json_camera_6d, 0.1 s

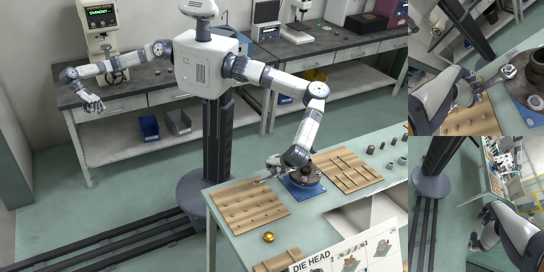R -563 -111 1639, -4 92 40, 98 11 -14, 22, tips 16 21 107, 17 72 108, 7 44 74, -10 40 66, -22 39 60. L 322 168 1413, 1 79 61, 46 54 -70, 15, tips 15 -33 124, 23 -62 125, 6 -62 125, -10 -43 56, -22 -42 51. Base. Camera 1906, -1 -79 -61
{"right": {"position": [-0.563, -0.111, 1.639], "rotation": [0.174, -0.386, 0.906, 0.984, 0.108, -0.143], "gripper": 0.022, "thumb": [0.016, 0.021, 0.107], "index": [0.017, 0.072, 0.108], "middle": [0.007, 0.044, 0.074], "ring": [-0.010, 0.040, 0.066], "little": [-0.022, 0.039, 0.060]}, "left": {"position": [0.322, 0.168, 1.413], "rotation": [0.888, -0.288, 0.359, 0.460, 0.543, -0.703], "gripper": 0.015, "thumb": [0.015, -0.033, 0.124], "index": [0.023, -0.062, 0.125], "middle": [0.006, -0.062, 0.125], "ring": [-0.010, -0.043, 0.056], "little": [-0.022, -0.042, 0.051]}, "base": [0.000, 0.000, 0.000]}

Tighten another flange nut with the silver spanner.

{"right": {"position": [-0.563, -0.111, 1.639], "rotation": [0.174, -0.386, 0.906, 0.984, 0.108, -0.143], "gripper": 0.022, "thumb": [0.016, 0.022, 0.107], "index": [0.017, 0.073, 0.108], "middle": [0.007, 0.044, 0.074], "ring": [-0.010, 0.040, 0.066], "little": [-0.021, 0.039, 0.060]}, "left": {"position": [0.315, 0.160, 1.423], "rotation": [0.944, -0.208, 0.256, 0.330, 0.578, -0.747], "gripper": 0.000, "thumb": [0.017, -0.054, 0.116], "index": [0.022, -0.052, 0.122], "middle": [0.005, -0.052, 0.121], "ring": [-0.010, -0.043, 0.056], "little": [-0.021, -0.041, 0.051]}, "base": [0.000, 0.000, 0.000]}
